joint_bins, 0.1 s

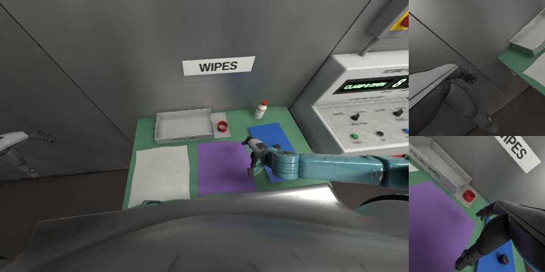R joints 29 64 -79 133 -4 -67 87, 317 -234 105, 6 1 -100, 100 0 6, 96, tips 15 -12 123, 24 105 124, 6 106 125. L joints -67 67 61 124 68 -51 17, 329 478 264, 0 0 -100, -100 0 0, 96, tips 15 12 123, 24 -105 124, 6 -106 125. Torso joints 465. Base. Head -7 58. Camera 94 -8 667, 52 -6 -85, -12 -99 0

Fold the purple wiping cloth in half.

127 128 129 129 130 124 130 255 128 128 128 128 128 128 128 128 128 128 128 128 128 128 128 128 255 128 128 128 128 128 128 128 128 128 128 128 128 128 128 128
